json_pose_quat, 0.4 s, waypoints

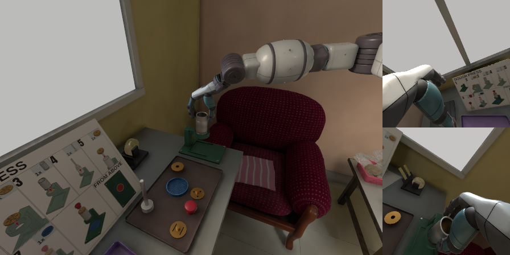R 529 -712 195, -1 -1 -100, 89 -46 0, 63, tips 21 16 153, 34 100 154, 9 100 154. L 760 -54 504, 0 0 -100, -100 0 0, 119, tips 22 14 152, 30 -130 154, 6 -130 154. Camera 473 1 584, 12 -84 -53, -99 -14 -1
{"right": {"position": [0.529, -0.712, 0.195], "rotation": [0.002, 0.856, 0.518, -0.007], "gripper": 0.063, "thumb": [0.021, 0.016, 0.153], "index": [0.034, 0.100, 0.154], "middle": [0.009, 0.100, 0.154]}, "left": {"position": [0.760, -0.054, 0.504], "rotation": [0.000, -0.707, 0.707, -0.001], "gripper": 0.119, "thumb": [0.022, 0.014, 0.152], "index": [0.030, -0.130, 0.154], "middle": [0.006, -0.130, 0.154]}}

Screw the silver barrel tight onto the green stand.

{"right": {"position": [0.530, -0.712, 0.196], "rotation": [0.002, 0.687, 0.726, 0.001], "thumb": [0.021, 0.016, 0.154]}, "left": {"position": [0.761, -0.054, 0.503]}}
